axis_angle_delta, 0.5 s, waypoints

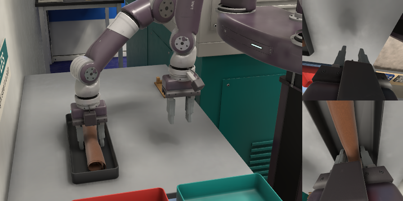R 587 -62 17, -1 0 -100, 99 -13 -1, 47. L 354 35 103, 0 0 -100, -99 14 0, 40. Base. Camera 780 920 608, -33 -85 -42, -93 36 0

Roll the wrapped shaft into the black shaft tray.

right position: -2.2 -0.4 6.5
left position: 0.0 0.0 0.0
base: 0.0 0.0 0.0
